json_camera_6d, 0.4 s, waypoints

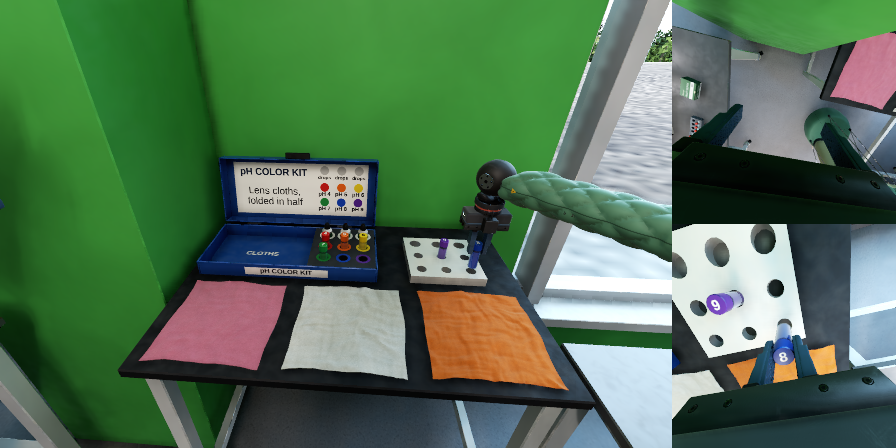R 387 69 861, 0 87 50, 100 4 -6, 25. L -636 -37 530, 0 87 50, 100 4 -6, 110. Base. Camera 1392, 0 -87 -50
{"right": {"position": [0.387, 0.069, 0.861], "rotation": [0.073, -0.498, 0.864, 0.997, 0.036, -0.064], "gripper": 0.025}, "left": {"position": [-0.636, -0.037, 0.530], "rotation": [0.074, -0.495, 0.866, 0.997, 0.038, -0.064], "gripper": 0.110}, "base": [0.000, 0.000, 0.000]}

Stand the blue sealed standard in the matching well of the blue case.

{"right": {"position": [0.328, 0.025, 0.842], "rotation": [0.074, -0.498, 0.864, 0.997, 0.037, -0.064], "gripper": 0.022}, "left": {"position": [-0.636, -0.037, 0.530], "rotation": [0.074, -0.495, 0.866, 0.997, 0.037, -0.064], "gripper": 0.110}, "base": [0.000, 0.000, 0.000]}
